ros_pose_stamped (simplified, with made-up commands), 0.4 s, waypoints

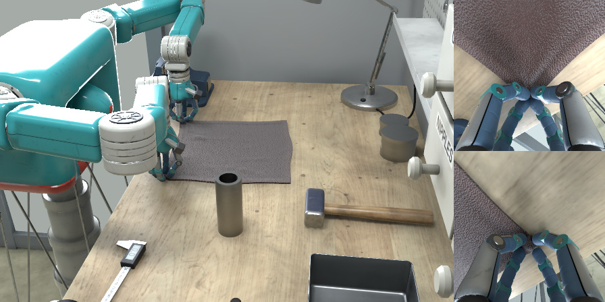R 309 -73 15, 1 1 -100, -100 -5 -1, 16, tips 0 -14 123, 15 0 123, 0 15 123, -16 0 124. L 287 220 11, 1 0 -100, 5 -100 0, 5, tips 0 11 119, 8 0 117, 0 -7 117, -8 0 117. Camera 662 -1116 696, -16 85 -50, 99 16 -4
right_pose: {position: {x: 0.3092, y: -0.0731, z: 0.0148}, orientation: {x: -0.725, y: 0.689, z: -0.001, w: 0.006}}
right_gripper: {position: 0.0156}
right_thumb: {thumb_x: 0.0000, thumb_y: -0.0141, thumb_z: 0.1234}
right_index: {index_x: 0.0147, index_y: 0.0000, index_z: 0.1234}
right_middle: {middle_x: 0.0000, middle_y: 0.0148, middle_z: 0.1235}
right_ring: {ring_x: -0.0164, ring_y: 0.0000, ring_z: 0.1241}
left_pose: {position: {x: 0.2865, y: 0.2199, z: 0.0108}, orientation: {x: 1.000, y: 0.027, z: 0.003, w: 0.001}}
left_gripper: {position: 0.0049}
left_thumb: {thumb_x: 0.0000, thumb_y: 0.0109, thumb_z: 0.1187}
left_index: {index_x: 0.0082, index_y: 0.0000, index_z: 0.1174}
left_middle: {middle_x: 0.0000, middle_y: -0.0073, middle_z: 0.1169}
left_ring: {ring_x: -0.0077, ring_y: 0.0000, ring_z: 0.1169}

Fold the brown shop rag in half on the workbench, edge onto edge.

right_pose: {position: {x: 0.3106, y: -0.0736, z: 0.0107}, orientation: {x: -0.724, y: 0.690, z: -0.002, w: 0.001}}
right_gripper: {position: 0.0000}
right_thumb: {thumb_x: 0.0000, thumb_y: -0.0059, thumb_z: 0.1235}
right_index: {index_x: 0.0059, index_y: 0.0000, index_z: 0.1228}
right_middle: {middle_x: 0.0000, middle_y: 0.0052, middle_z: 0.1229}
right_ring: {ring_x: -0.0188, ring_y: 0.0000, ring_z: 0.1233}
left_pose: {position: {x: 0.2890, y: 0.2184, z: 0.0101}, orientation: {x: 1.000, y: 0.027, z: 0.001, w: -0.001}}
left_gripper: {position: 0.0000}
left_thumb: {thumb_x: 0.0000, thumb_y: -0.0092, thumb_z: 0.1049}
left_index: {index_x: -0.0179, index_y: 0.0000, index_z: 0.0967}
left_middle: {middle_x: 0.0000, middle_y: 0.0177, middle_z: 0.0966}
left_ring: {ring_x: 0.0183, ring_y: 0.0000, ring_z: 0.0965}
